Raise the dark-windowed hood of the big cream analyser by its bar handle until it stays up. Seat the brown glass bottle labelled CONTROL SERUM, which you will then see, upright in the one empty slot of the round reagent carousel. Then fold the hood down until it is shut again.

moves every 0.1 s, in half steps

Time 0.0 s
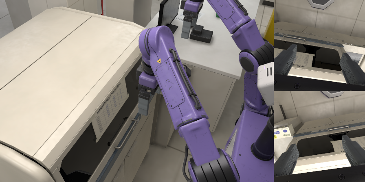C544 R558631477500600500457500410094e604621423 L517645393500600500457500410094e546625322

R500500500500500500486 L500500500500500500460
R501502503501498498500 L499506502499502502460
R504506506500492496500 L498516504498504505460
R508512512500484489500 L496536509497510512479
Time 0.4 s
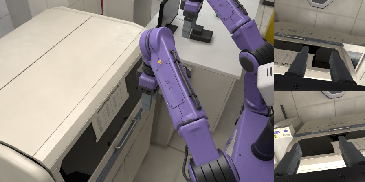C544 R558632477502600500460501408080e604621424 L517647393498600499456498410035e545625322

R513518521501476483500 L493554516496516520500
R514522528503468477500 L492572523493522525500
R513522534505466474500e507500534 L491578525492526527500e479510488
R511522540506464472500e500502535 L491582525492526527500e475512491
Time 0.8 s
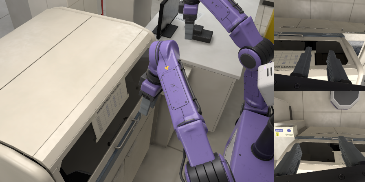C544 R561636482515599503479507403080e605621428 L515660397483598497445488417035e543625320

R509518543508464473500e482508525 L489582524492526527500e476512496
R505518548508464473500e472512514 L489582526493526530500e479512502
R501520551510464474500 L490582526493526530500e482512507
R500528555511464474500 L490582526493526530500e482512512
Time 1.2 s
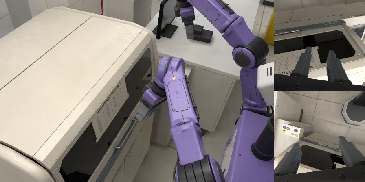C544 R562639491530595513503513401080e602623432 L513675402465593497436473428035e539628320

R496536557512462477500 L492582527492526527500e484512517
R493544560515462481500 L492580527492526527500e484512521
R489550559515460481500 L492580527491526529500e485514524
R486558555516460483500 L490580526493524530500e487514529
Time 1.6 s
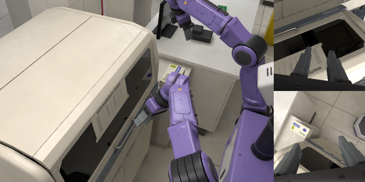C544 R561647502538588528528518406080e602623435 L512689407448586499432458440035e536630324

R482564549517458486500 L490580526493524530500e489514535
R480570546516458488500 L490580526494526528500e490514537
R477574542517458490500 L494580528491526529500e492518542
R476578540517458490500 L494580528491526529500
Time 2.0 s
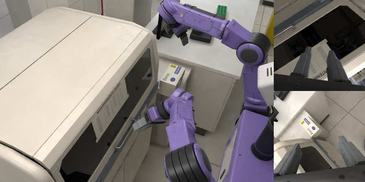C544 R557660510536581546553523418080e605622436 L510704412434575505432443453035e535633331

R475580537517458492500 L493580530491526529500
R474582534517458492500 L491580529492526527500
R473584532516458494500 L492580527494526528500e500526559
R472584529516456494500 L494580528493526530500e502532564
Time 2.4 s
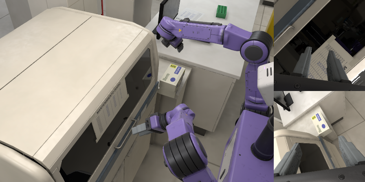C544 R553673516528575560571526435080e609622439 L509717417424564512436431465035e535637341

R473582525515456496500 L494578528493526530500e505536568
R476582520515456496500 L493578530491524529500e509542572
R479580517514456498500 L493578530491524529500e506550570
R482578512512456497500 L493578530493526530500e488568562
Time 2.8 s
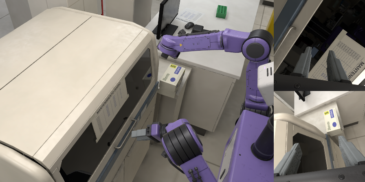C544 R549689521510567574588528462080e611622442 L509733423416549523447418480035e537644353

R485574509512456497500 L495578531493526530500e470584552
R487572505512456499500 L495578531493526530500e460598541
R487570501512454499500e499500497 L495578531493526530500e460606535
R488568497512454499500 L493578530493526530500e462612527
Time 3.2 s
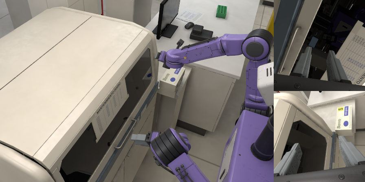C544 R546702522490561579595528490080e612622443 L508747429413535536460409491035e531660362

R490564493510454498500 L496578529493526530500e467614520
R490564489510456498500 L496580529493526530500e472618514
R490566487510456498500 L498580530493526530500e479618508
R488568484510456498500 L498576530493524530500e484614502
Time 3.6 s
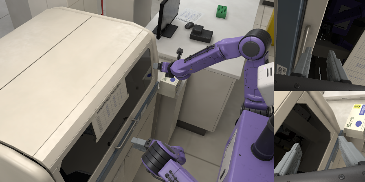C544 R544714520469556577595526519080e610623445 L508761434415521548476403500035e526681365

R488568484512458499500e513524574 L498574530491524529500e491608496
R488556484511464500500e511524568 L498562525494520524500e496590494
R490542487508472501500e506518555 L495546515494516517500e501564494
R491524490e507514534 L495528506497508512500e502538496
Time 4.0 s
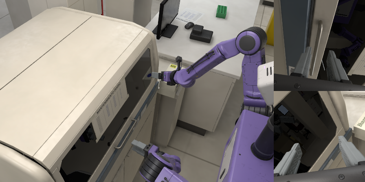C544 R542724518454552572589524539080e612627457 L508772439419512558490401506035e525698365

R496510494502492501500e504508515 L496512500
Re502502505
hold
hold
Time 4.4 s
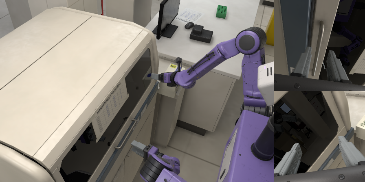C544 R542724518452552571588524541080e613628459 L508773439419510558492401506035e525700364

R500502500 L497500501
R499510497503496499500 L490502507e496504494
R498522490504488500500 L481502513e496510494
R493542482508478501500e513536560 L465506524e497516492
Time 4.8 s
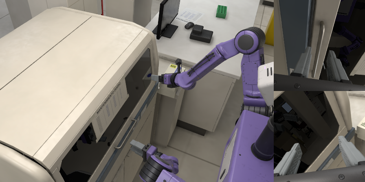C544 R541727517450551570586523545080e613629460 L506773440419510558492401506035e525701364

R489562475512470503500e514554581 L453508532e502512501
R488576468515464505500e501568586 L446508537500502500500e508510506
R489584465517460506500e495580585 L451508535
R491586457519460506500e495590585 L462504527
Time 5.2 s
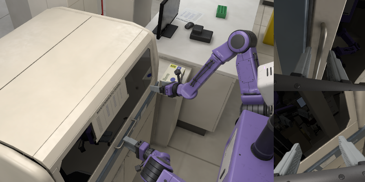C544 R539740511434543561574520565080e614640474 L497775447419510558492401506035e526703364

R492586450519460506500 L474502515500500500465
R495586447521462507500 L488500508
R497588444520460509500
R496590439520462509500 L505490498499500497500
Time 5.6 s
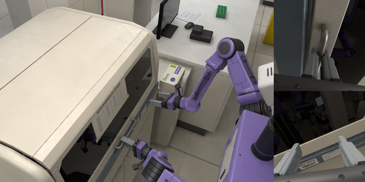C544 R538756502419533549555513582080e610656486 L495775448419510558491400505012e527704365

R498592436522462510500 L513476495
R499590434523464508500 L530446487495500496500
R502582433522466510500e450602508 L546418481495500496500
R502564442516472507500 L554394476495500496500
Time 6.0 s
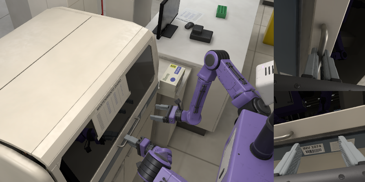C544 R536771491409523535536503593080e602676491 L500766445420516558486401507012e524696364

R504546456511480505500 L557384475496500498500e475412472
R502524475505488502500 L552380477496502498500e478414466
L549376478496504498500e482414461
R500500496 L544374480496504498500e490410463
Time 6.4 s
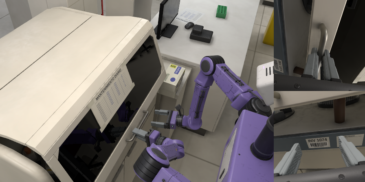C544 R537776487407521529530501596080e598683490 L509749442420521557482402509012e520680358

L540370483496504498500e493412457
L535370485497504497500e498416455
L530368487497504497500e500420452
L525368489497504497500e503422449
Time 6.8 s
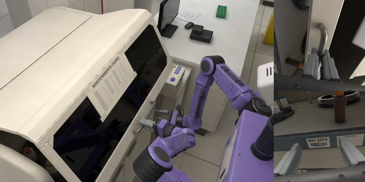C544 R537776487406521529529501596080e598683490 L516724438422527556476404512012e519666350

L519366491497502497500e506428448
L514366493497502497500e509434445
L509364495495502496500e509440445
L503364499495504496500e510448448
